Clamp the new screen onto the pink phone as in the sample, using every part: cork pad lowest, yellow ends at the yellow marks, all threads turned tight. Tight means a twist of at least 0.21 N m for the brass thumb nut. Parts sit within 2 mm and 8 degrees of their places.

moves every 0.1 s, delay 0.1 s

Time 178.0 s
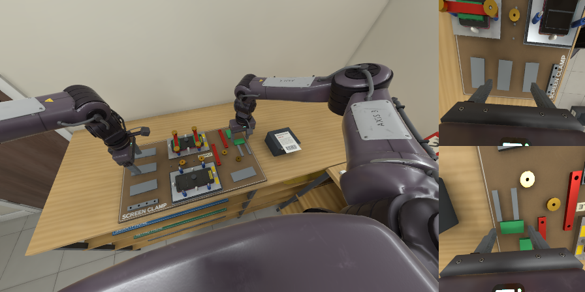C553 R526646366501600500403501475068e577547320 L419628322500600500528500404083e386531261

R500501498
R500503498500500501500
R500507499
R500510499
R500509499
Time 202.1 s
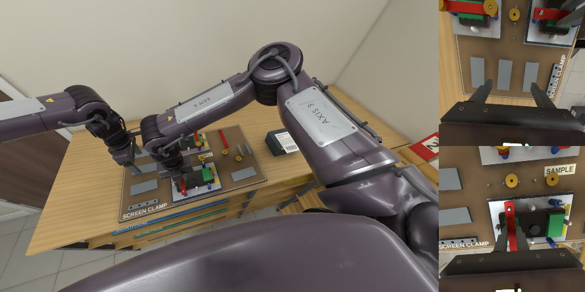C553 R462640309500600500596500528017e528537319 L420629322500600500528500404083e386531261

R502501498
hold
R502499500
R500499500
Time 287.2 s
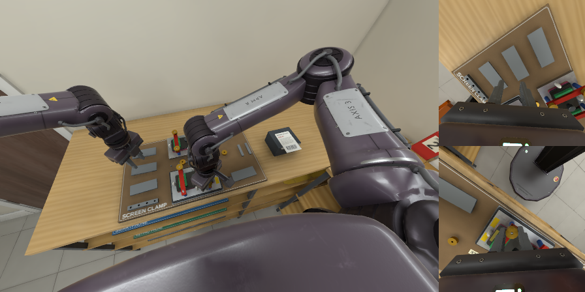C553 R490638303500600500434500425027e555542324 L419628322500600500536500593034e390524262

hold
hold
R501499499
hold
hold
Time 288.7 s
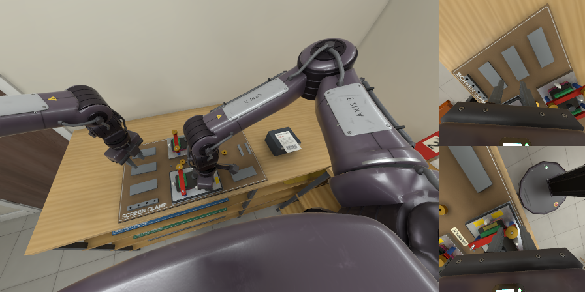C553 R490637303500600500515500401035e553536323 L419628322500600500536500593034e390524262

R501499500500476500466
R501499499499488500500
hold
hold
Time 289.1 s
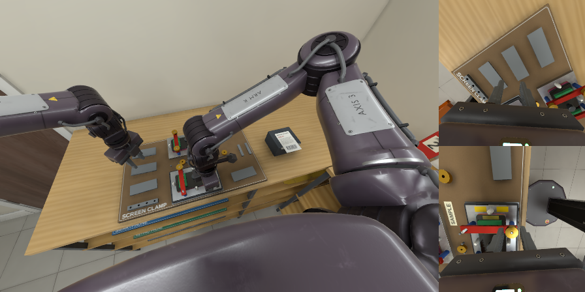C553 R490637303500600499537499407033e552534323 L419628322500600500536500593034e390524262

hold
hold
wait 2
R501500499501516500500
R501500499501532500500
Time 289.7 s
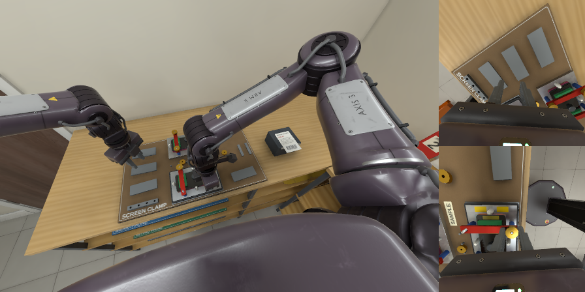C553 R490637303500600499534499406027e553535323 L419628322500600500536500593034e390524262

R500500499500535501500e503507501
R501500499500533500500
R501499499500527500500
R501499499500519500500
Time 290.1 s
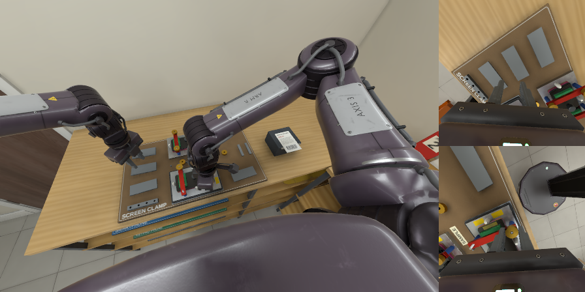C553 R490637303500600500484500401028e554538323 L419628322500600500536500593034e390523262

R501500499500510500500
hold
hold
hold
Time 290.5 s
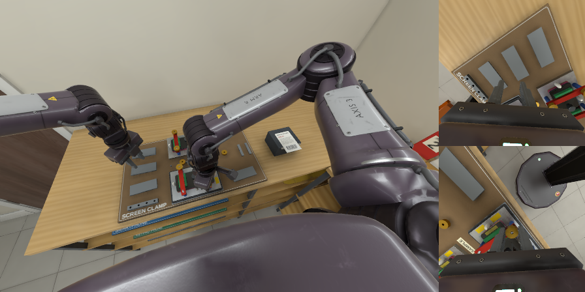C553 R490637303500600500472500404027e554538323 L419628322500600500536500593034e390524262

hold
R501500499500501500510
R501500499500501500507
hold
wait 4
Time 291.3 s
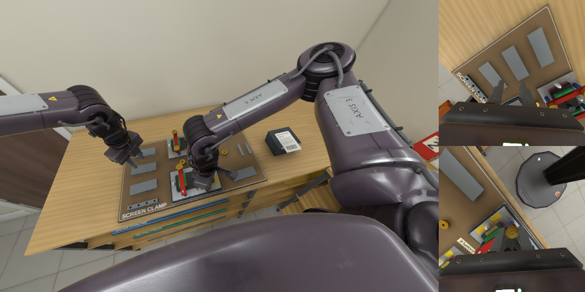C553 R490637303500600500471500404032e554539323 L419628322500600500536500593034e390524262

hold
R501496500 L501498499500499500500
R501491500500499500500 L503497500500496500500
R503487504500495500500 L506497501500487500500
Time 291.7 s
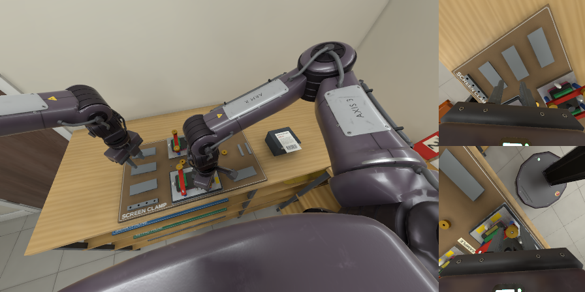C553 R490636303500600500472500404034e554538323 L420627322500600500533500594034e390523262

R506485512500489501500 L511497502500475500500
R511488525500479500506e517486497 L517498505501464500506
R516496540500466500500e518487496 L521499506500454501500
R519504549500458500500e515486495 L522500507500450500500
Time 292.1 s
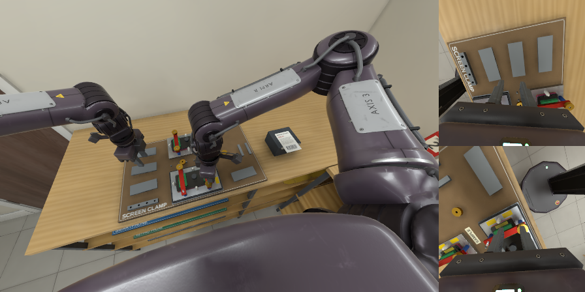C553 R494632314500600500505500400034e561533322 L426627324500600500481500598034e392527266

R521510552500455500500e511490496 L522501507500451500500
R521514552500454500500e506496498 L521501506500451500500
R520519551500455500500e500500500 L522504506501449500500
R518521546501459500500e495505502 L522508506501447500500
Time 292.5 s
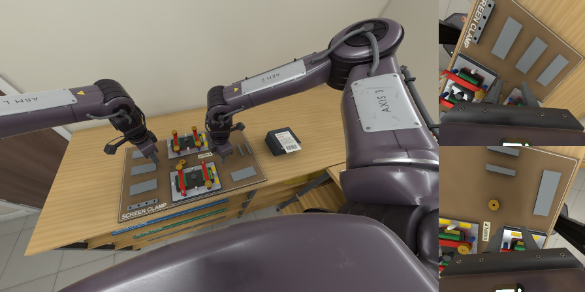C553 R503638337500600499567499426040e564529320 L435628327500600500418500557040e395532271

R513519534501469500500e496512504 L523512506500446500500
R508515520501481500500e499515504 L522514506500446500500e518511518
R504509508501491500500e500513503 L523516506500446500500e519511517
R502503501e500509502 L523516506500445500500e519517516
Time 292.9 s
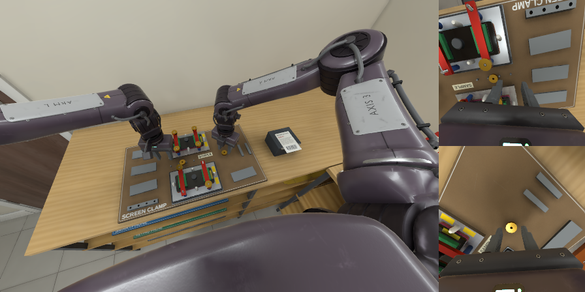C553 R507645348501600499587499451040e564535321 L446635330500600499403500478040e401538278

R500500499 L522515506500446500500e519515515
R500500498500500500500 L520513506501449500500e518514513
L518509505501456500500e515513510
L514506503500466500500e513508508
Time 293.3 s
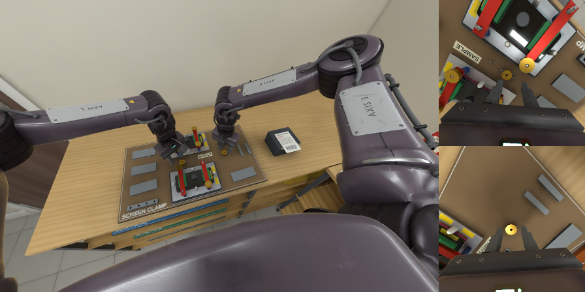C553 R507646348500600500587499451040e564536322 L455641334500600500445500416040e408544283

L508503502500479500500e511502506
L504501500500490500500e508498504
hold
hold
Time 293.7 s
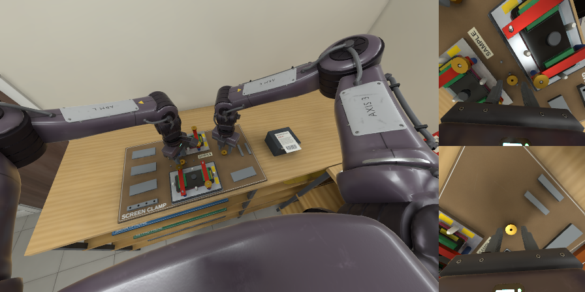C553 R507645348500600500587500451040e564535322 L457642334500600499464499407040e410544285

L499499499
hold
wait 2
R499499499 L499499498
hold
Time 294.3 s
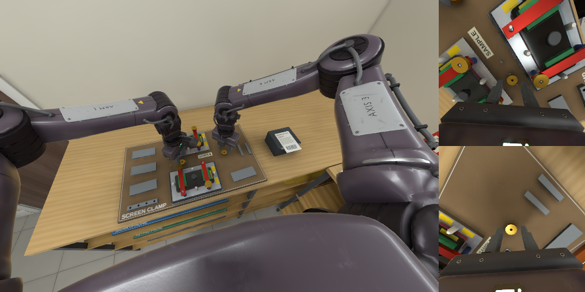C553 R507645348500600500587499451040e564535322 L457642334500600499463500407040e410544284

hold
L499499499
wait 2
L500501499
L500502498
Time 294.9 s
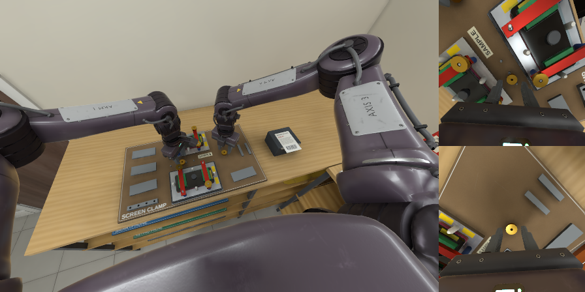C553 R507645348500600500587499451040e564535322 L457642334500600499463500407040e410544284

L500506498
L499511498
L500514499501500500500
L500515499
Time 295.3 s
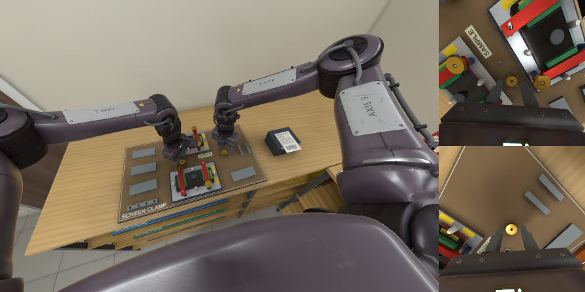C553 R507645348500600500587499451040e564535322 L457646334500600500463500407040e410546285

L500512498
L500507499
L500503499
hold
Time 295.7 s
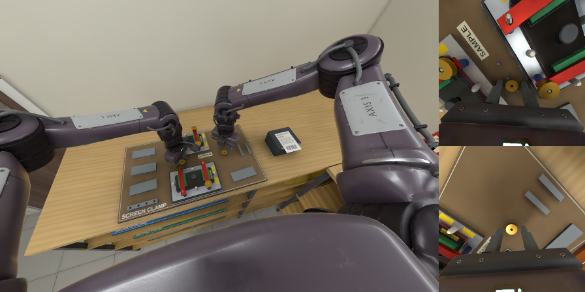C553 R507645348500600500587499451040e564535322 L457651334500600500463500407040e411549285

hold
L500499499500500500460
hold
hold
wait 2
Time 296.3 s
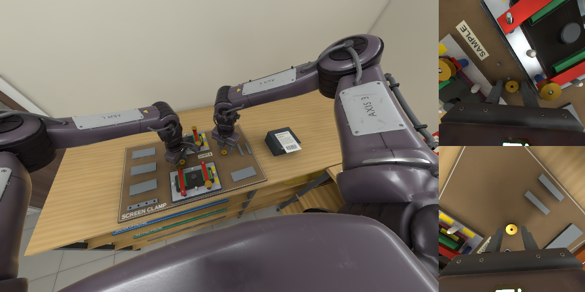C553 R507645348500600500587499451040e564535322 L457651334500600500463500407037e411549285

hold
hold
hold
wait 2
L499495498
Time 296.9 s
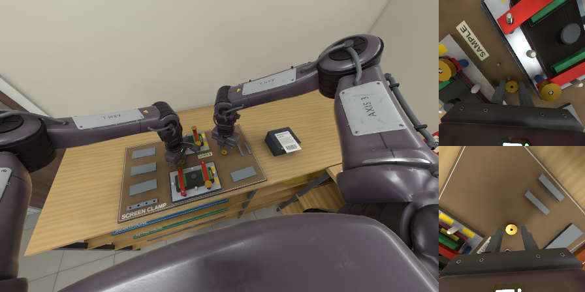C553 R507645348500600500587499451040e564535322 L457651334500600500463500407027e411549285

L499488498
L500473499
L500461499500499500500e499479498
L500460496500497500500e500472497
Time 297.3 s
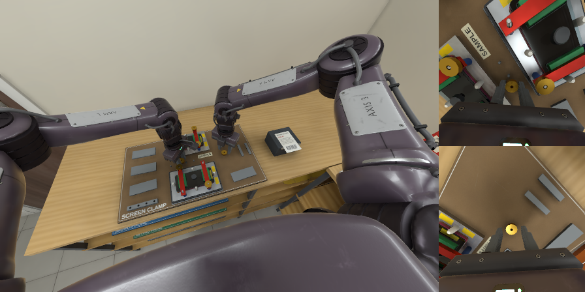C553 R507645348500600500587499451040e564535321 L457642334500600500463500407027e410543284

R500500498 L501466492500492500500e499476496
L503479483500481500500e497483495
L506491474499469500500e493491494
L507497465499457500500e487504493
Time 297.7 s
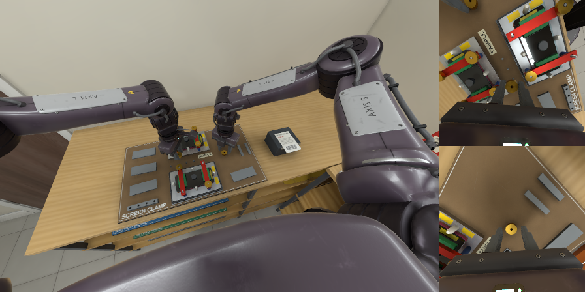C553 R507646348500600499587499451040e564536322 L458630328500600500492500400027e407534281

L509499459500449500500e486509493
L509500457500447500500
L509500458500448500500e488511494
R500499499 L509502459500449500500e496495496
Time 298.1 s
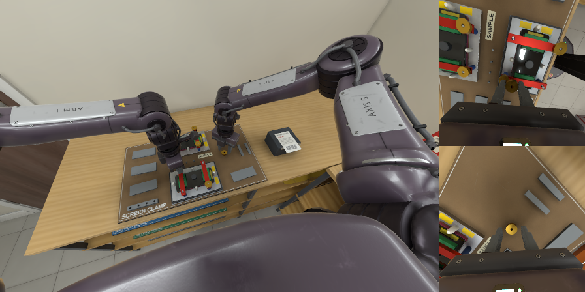C553 R507646348500600500587499451040e564536322 L462630312500600500557501418027e400539278

L509503462500452500500e504478498
L507504470499462499500e505485499
L504506480499474499500
L502506489500486500500
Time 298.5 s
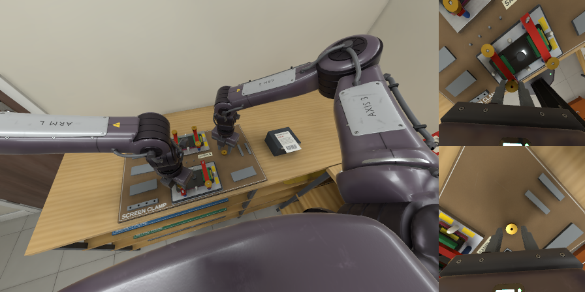C553 R507645348500600500587500451040e564536322 L465632298500600500595500468027e401534277

L500503496500495500500
hold
hold
hold
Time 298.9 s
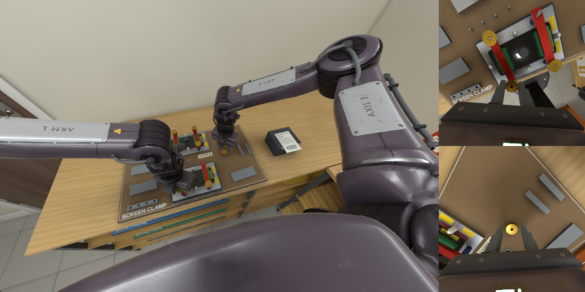C553 R507646348500600500587499451040e564536322 L465633296500600500597500476027e401534277

L501500498
R499499498
R498500497 L500501498
R498502497 L500502498
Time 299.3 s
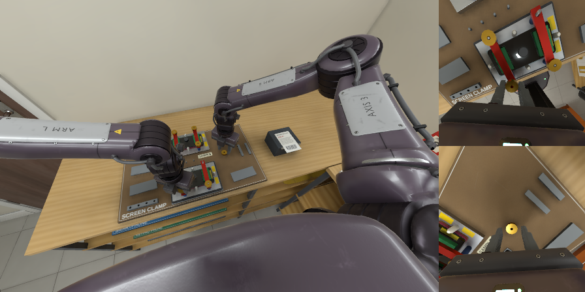C553 R506646348500600500587499451040e563536322 L465634296500600500597500476027e401535277

R500504498 L500502498
R500504499 L500502499
R500504499 L500502499
R500504499 L500503499
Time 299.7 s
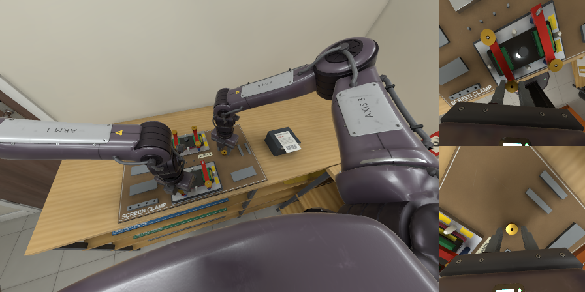C553 R506648348500600500587499451040e563537322 L465635296500600500597500476027e401535278

R500504499 L500502499
R500504499 L500502499
R500504499 L500502499
R500504499 L500502499
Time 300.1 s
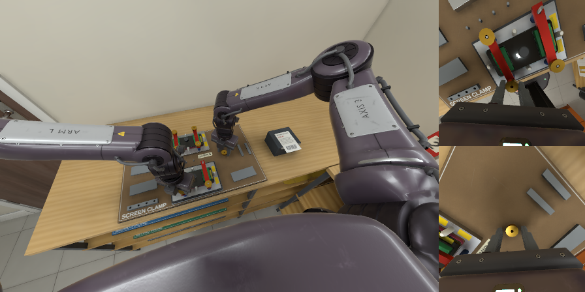C553 R506650348500600499587499451040e562538323 L465636296500600500597500476027e401536278

R501502499 L500501499
hold
R500500499
R500500499500500500460
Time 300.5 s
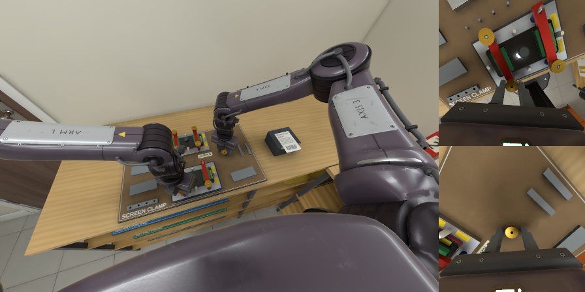C553 R506651348500600500587499451040e562539323 L465637296500600500597500476027e401537278

hold
hold
hold
hold
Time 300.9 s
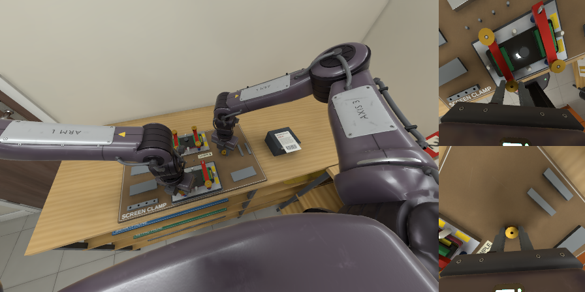C553 R506651348500600499587499451027e562539323 L465637296500600500597500476027e401536278

hold
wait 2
L500500499500518500500
L500500499500538500500e504492501
L500500499500549500500
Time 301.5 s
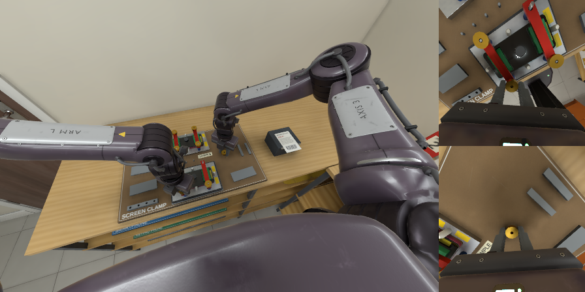C553 R506651348500600499587499451027e562539323 L465637296500600500586500450027e402535278

R500499499 L500500499500555500500e506488501
L500500499500558500500
L500500499500558500500e505487500
L500500499500558500500
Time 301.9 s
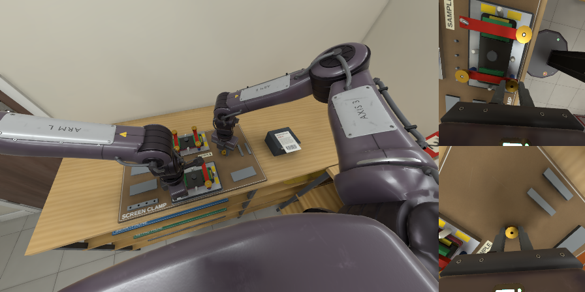C553 R506651348500600499587499451027e562539323 L465637296500600500517500402027e404529278

L500500499500559500500e508488501
L500500499500559500500
L500500499500558500500e509488500
L500500499500558500500
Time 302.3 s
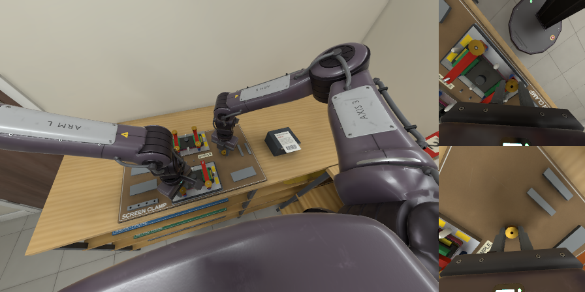C553 R506651348500600499587499451027e562539323 L465637296500600500434500425027e408523278

L500500499500559500500e511487500
L500500499500558500500
L500500499500558500500
L500500499500558500500e513487500
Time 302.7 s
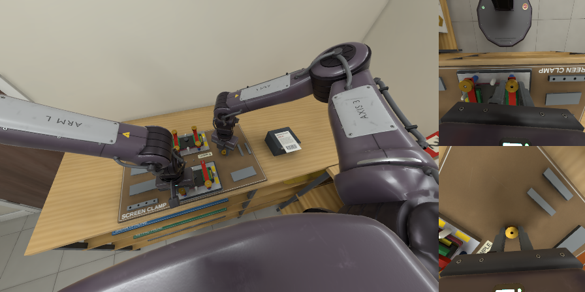C553 R506651348500600499587499451027e562539323 L465636296500600500401500516027e412518278

L500500499500559500500
L500500499500559500500e507494501
L500500499500558500500
L500500498500558500500e500501501
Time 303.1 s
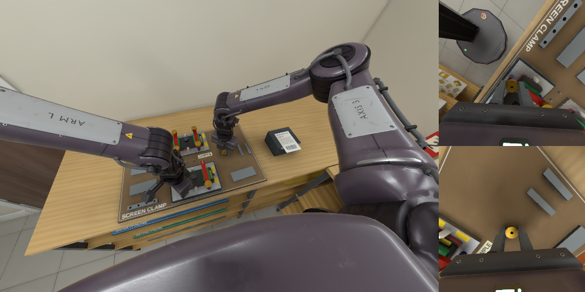C553 R506651348500600499587499451027e562539323 L465637296500600500442500582027e417513278

L500500498500558500500
L500500498500558500500e499504501
L500500498500559500500
L500500498500559500500e499503501
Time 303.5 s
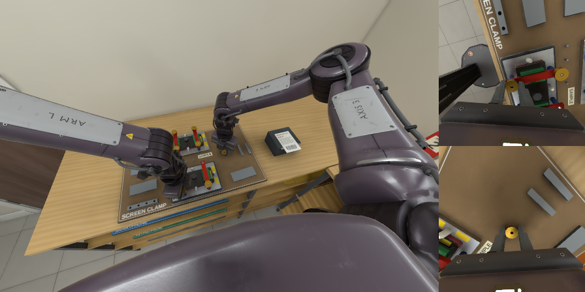C553 R506651348500600499587499451027e562539323 L466637296500600500528500596027e417513277

L500500498500557500500
L500500498499551500500
L500500498500543500510
L500500498500525500507
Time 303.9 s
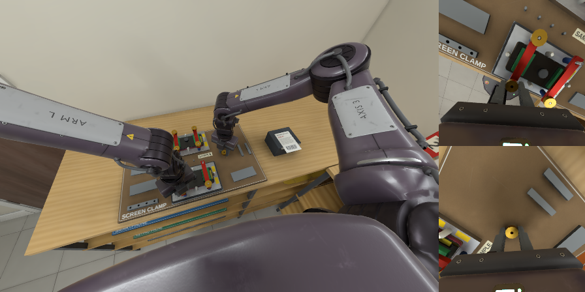C553 R506651348500600499587499451027e562539323 L465637296500600501587500549027e419511277

hold
L500500499500501500500
hold
hold
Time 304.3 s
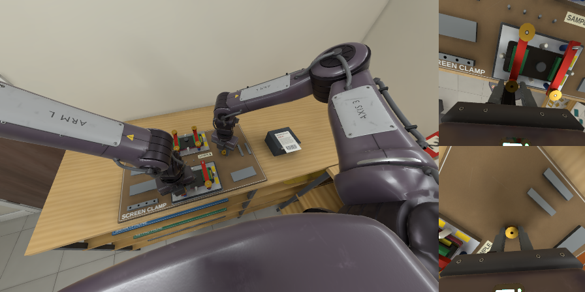C553 R506651348500600499587499451027e562539323 L466637296500600500591500542034e419511277

L500499499
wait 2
L500499499500483500500
L500499499500465500500
L499500499500453500500
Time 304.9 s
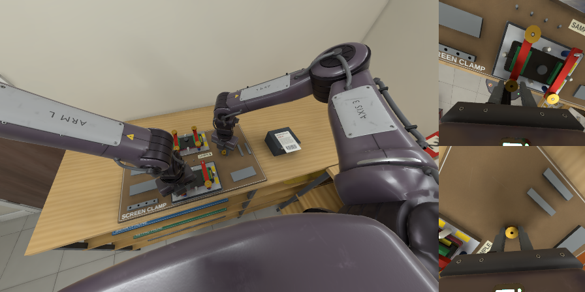C553 R506651348500600499587499451027e562539323 L466637296500600500576500565034e417512278

L499500499500445499500
L500500499500442499500
L500499499500442500500
L500499499500442501500e492512502
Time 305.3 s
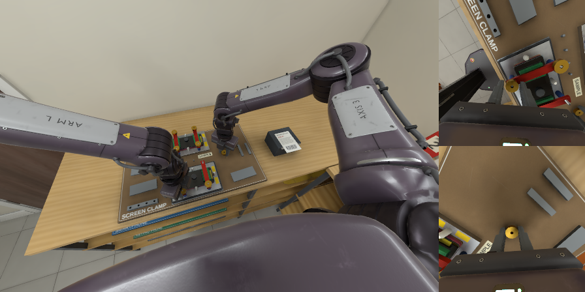C553 R506651348500600499587499451027e562539323 L466637296500600500500500600034e411519278

L500500499500442500500
L500500499501442500500
L500500499500442500500e492513501
L500499499500442500500
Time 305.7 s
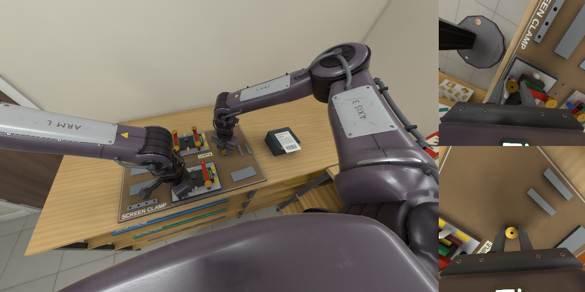C553 R506651348500600499587499451027e562539323 L465637296500600500422500563034e407525278

L500499499500442500500
L500500499500441500500
L500500499500441500500e495512500
L500499499500442501500
